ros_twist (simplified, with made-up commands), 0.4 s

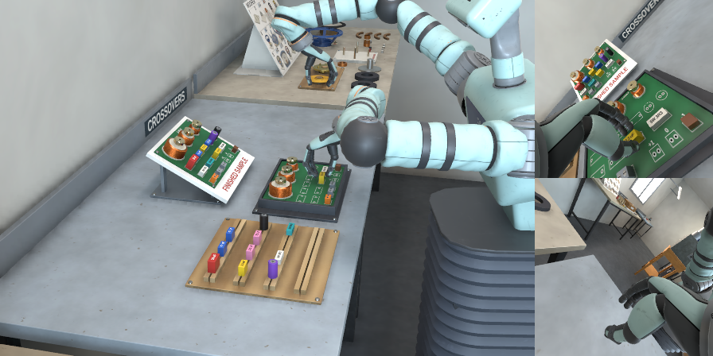R 471 -470 994, 0 0 -100, -100 0 0, 39, tips 12 13 105, 18 65 105, 3 65 105. L 475 -45 897, -2 0 -100, -99 10 2, 17, tips 13 -23 105, 20 -52 106, 6 -52 105. Base. Camera 540 1414 1538, 4 -91 -41, -100 -5 1

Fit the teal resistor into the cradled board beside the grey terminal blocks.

right_twist: {linear: {x: 0.000, y: 0.000, z: 0.000}, angular: {x: 0.00, y: 0.00, z: 0.00}}
right_gripper: {position: 0.039}
right_thumb: {thumb_x: 0.000, thumb_y: 0.000, thumb_z: 0.000}
right_index: {index_x: 0.000, index_y: 0.000, index_z: 0.000}
right_middle: {middle_x: 0.000, middle_y: 0.000, middle_z: 0.000}
left_twist: {linear: {x: 0.036, y: 0.128, z: 0.052}, angular: {x: 0.00, y: 0.00, z: -0.02}}
left_gripper: {position: 0.027}
left_thumb: {thumb_x: 0.000, thumb_y: -0.003, thumb_z: 0.000}
left_index: {index_x: 0.000, index_y: 0.001, index_z: -0.002}
left_middle: {middle_x: 0.000, middle_y: 0.000, middle_z: 0.000}
cmd_vel: {linear: {x: 0.000, y: 0.000}, angular: {z: 0.000}}
